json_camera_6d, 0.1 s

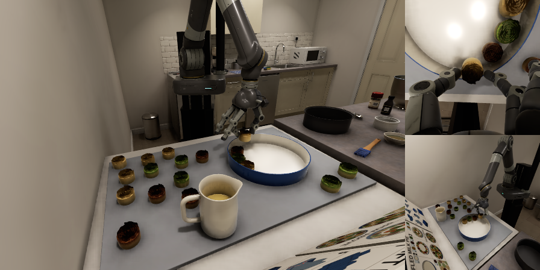R 175 -18 786, 0 91 42, -92 17 -35, 46, tips 0 -36 176, 30 113 166, 0 34 178, -30 112 166. Base. Camera 435, -4 -90 -43
{"arm": {"position": [0.175, -0.018, 0.786], "rotation": [0.383, 0.389, -0.838, -0.924, 0.166, -0.346], "gripper": 0.046, "thumb": [0.000, -0.036, 0.176], "index": [0.030, 0.113, 0.166], "middle": [0.000, 0.034, 0.178], "ring": [-0.030, 0.112, 0.166]}, "base": [0.000, 0.000, 0.000]}

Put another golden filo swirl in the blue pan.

{"arm": {"position": [0.175, 0.001, 0.795], "rotation": [0.383, 0.389, -0.838, -0.924, 0.166, -0.345], "gripper": 0.031, "thumb": [0.000, -0.034, 0.175], "index": [0.030, 0.113, 0.166], "middle": [0.000, 0.030, 0.177], "ring": [-0.030, 0.112, 0.166]}, "base": [0.000, 0.000, 0.000]}
